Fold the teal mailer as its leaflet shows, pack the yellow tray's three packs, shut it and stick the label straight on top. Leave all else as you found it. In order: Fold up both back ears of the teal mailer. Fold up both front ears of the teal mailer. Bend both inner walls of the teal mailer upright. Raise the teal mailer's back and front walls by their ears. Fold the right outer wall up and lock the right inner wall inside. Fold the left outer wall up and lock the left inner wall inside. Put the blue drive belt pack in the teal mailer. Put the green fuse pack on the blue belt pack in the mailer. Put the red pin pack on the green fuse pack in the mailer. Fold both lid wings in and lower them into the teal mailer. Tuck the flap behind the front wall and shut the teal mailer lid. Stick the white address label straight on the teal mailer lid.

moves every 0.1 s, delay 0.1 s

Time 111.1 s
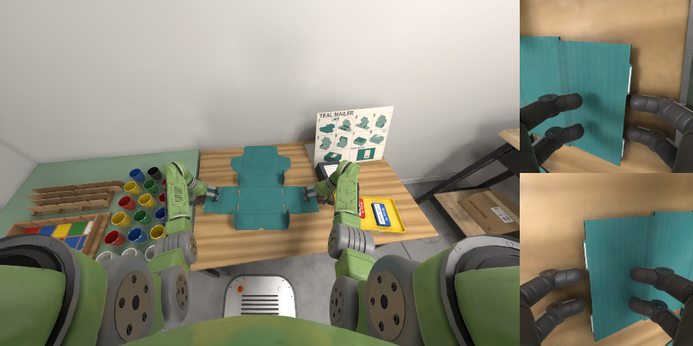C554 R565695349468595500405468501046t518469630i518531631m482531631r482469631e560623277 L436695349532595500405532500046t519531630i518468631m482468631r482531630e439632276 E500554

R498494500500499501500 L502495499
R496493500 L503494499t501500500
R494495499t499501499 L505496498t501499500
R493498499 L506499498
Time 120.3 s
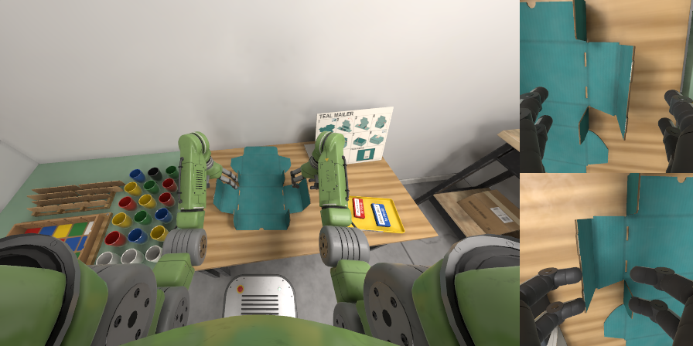C555 R547661349486599500401486500046t519469631i518531631m482531631r482469630e550613273 L454661349514599500401514500126t519574646i518426647m482426647r482573647e448624276 E500554

Rt500492508i500508508m500508508r500491508 Lr500501500
Rt500478515i500523515m500523515r500477515
Rt500468515i500535515m500535515r500465515
Rt499470509i500530509m500530509r500470509
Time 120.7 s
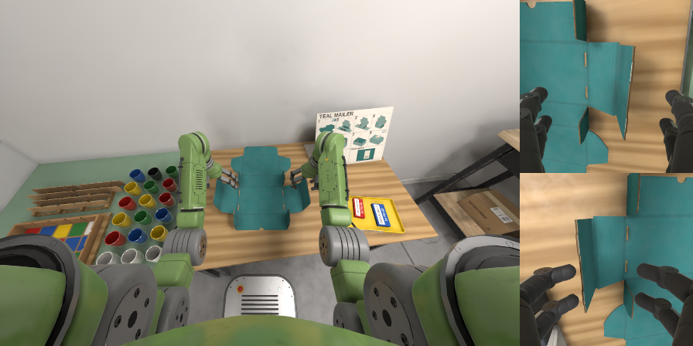C555 R547661349486599500401486500075t519455642i518546642m482546642r482454642e550613273 L454661349514599500401514500126t519574647i518426646m482426646r482574647e448624276 E500554

Rt499479502i500520502m500520502r500481503
Rt500488499i500509499m500509499r500490499
Rt500494499r500495500
Ri500502500m500502500
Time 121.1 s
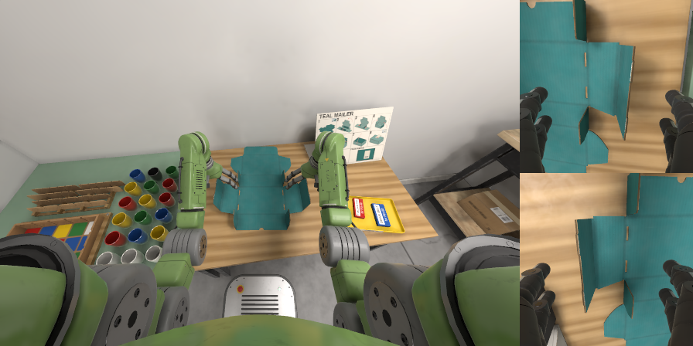C555 R547661349486599500401486500126t518427647i518573647m482573647r482427647e550613273 L454661349514599500401514500126t519574647i518426646m482426646r482574647e448624276 E500554

Rr500499500
R499500498501500499500t500507500i500495500m500495500r500505500 L501500499t500495500i500505500m500505500r500495500
R498500495502500499500t500513500i500488500m500488500r500511500 L502500502500500501500t500490500i500511500m500511500r500490500
R496500490504500498500i500488500m500488500r500511500 L504499506500500502500t500488500i500512500m500512500r500488500
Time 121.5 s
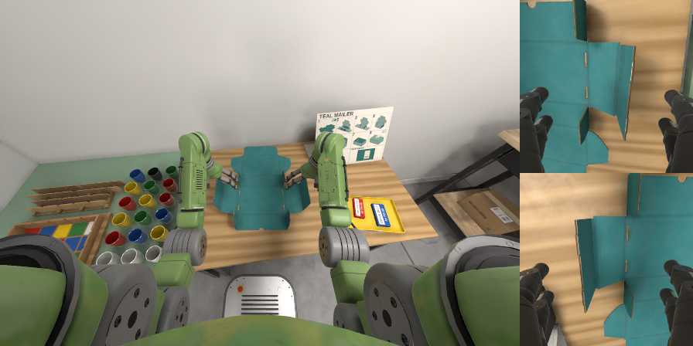C555 R547661349487599501401487500125t518430647i518571647m482571647r482429647e550613273 L455661349514599500401514500126t519572647i518429647m482429647r482571647e448624276 E500554

R494500484507500497500t500509500i500489500m500489500r500511500 L506499511500500503500t500490500i500511500m500511500r500489500
R492501480509501497500t500506500i500489500m500489500r500511500 L508500514500500504500t500493500i500511500m500511500r500489500
R491500478510501497500t500505500i500489500m500489500r500511500 L509500516500500504500t500494500i500512500m500512500r500489500
R491500477510501496500t500505500i500489500m500489500r500510500 L510500517501500504500t500495500i500512500m500512500r500489500
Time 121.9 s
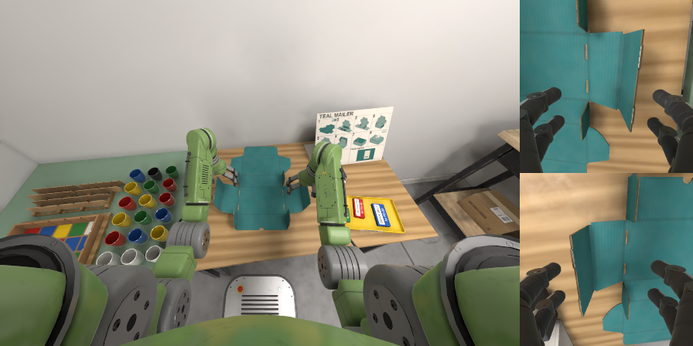C555 R544661343491599511400491499098t518442647i518556647m482556647r482443647e549617262 L457661355509600500400509500100t519559647i518443647m482443647r482557647e450623280 E500554

R491501477510501496500t500506500i500489500m500489500r500511500 L510499518501500504500t500494500i500512500m500512500r500489500
R491502477510500496500t500507500i500489500m500489500r500511500e500506459 L509500517500500504500t500493500i500512500m500512500r500489500
R490502477510500496500t500508500i500489500m500489500r500511500 L509500517500500504500t500492500i500512500m500512500r500489500
R491502479510501497500t500508500i500488500m500488500r500511500 L509501516500500503500t500491500i500512500m500512500r500489500
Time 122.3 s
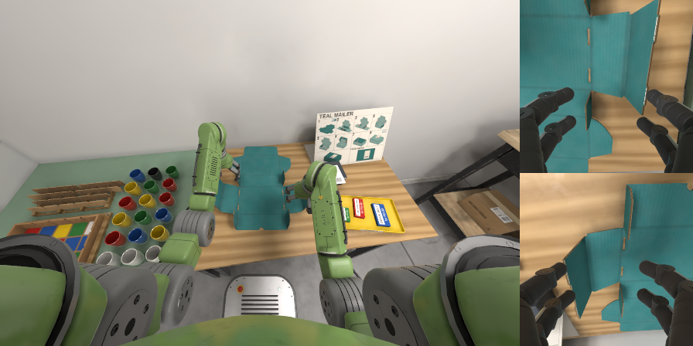C554 R540661334497596526400497499078t518449647i518543647m482543647r482455647e548621245 L461661362503600499400503500078t519551647i518457647m482457647r482544647e453621288 E500554

R492505481509501498500t500509500i500488500m500488500r500512500 L509502514499500502500t500491500i500512500m500512500r500488500
R492507484507500499500t500509500i500488500m500488500r500512500e506510473 L508504511498500502500t500491500i500512500m500512500r500488500
R493509487506500500500t500509500i500489500m500489500r500512500 L507506509497500501500t500491500i500506500m500506500r500488500
R493510488506500500500t500512500i500494500m500494500r500506500 L507507508496500500500t500488500i500505500m500505500r500494500
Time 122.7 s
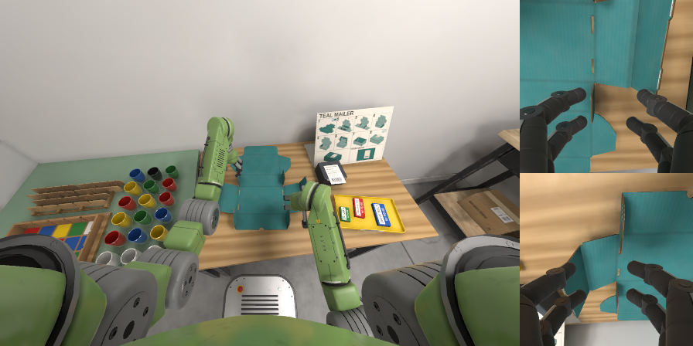C554 R537662327500592538400500500054t518460647i518530647m482530647r482469647e550623231 L465662368500600496400500499053t519540647i518471647m482471647r482531647e455616295 E500554

R493509488506500500500t500512500i500496500m500496500r500506500e508510479 L506506509496500500500t500488500i500504500m500504500r500495500e503478515
R493510488506500500500r500502500e509511480 L506507507496500500500t500488500e503477514
R494510488507500500500t500506498i500488497m500488497r500513497 L507506507496500499500t500494498i500512497m500512497r500488497
R494511488506500500500t500502500i500499500m500499500r500501500 L507507507496500499500t500498500i500501500m500501500r500499500
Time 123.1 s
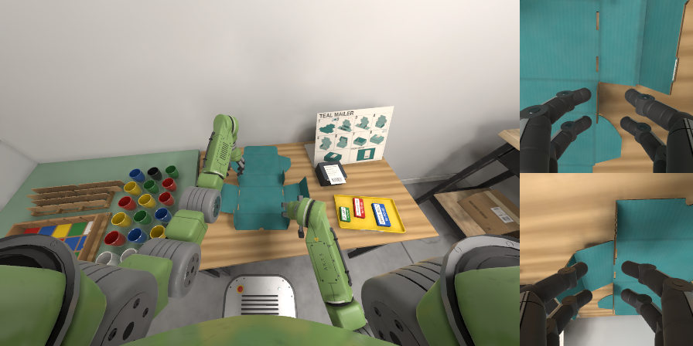C554 R534667323500589546400500500036t518473647i518525647m482525647r482475647e553627221 L468666372500599489400500500035t519526647i518475647m482475647r482525647e457610301 E500554

R494510489506500500500t500503500 L506506508497500500500t500499500r500501500
R494509491505499500500 L505506506497500500500
R496506492504499501500r500498500 L504503504498500500500
R498503495e505505494 L502502501499500500500t500499500e501495504
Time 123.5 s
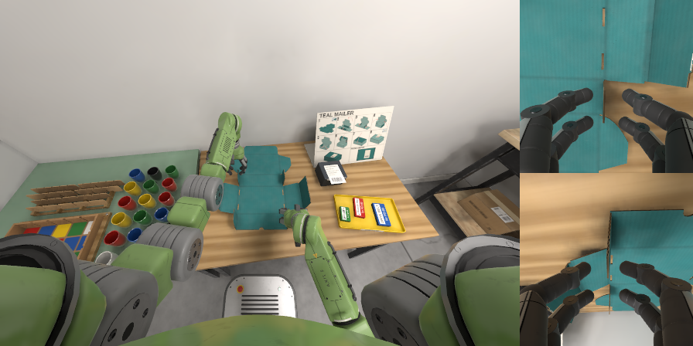C555 R532671318500584554400500499031t518476647i518523647m482523647r482476647e559627213 L470668375500599483400500500032t519525647i518476647m482476647r482524647e459604309 E500554

R499501497501500500500 Le500497503
L500499499
hold
hold
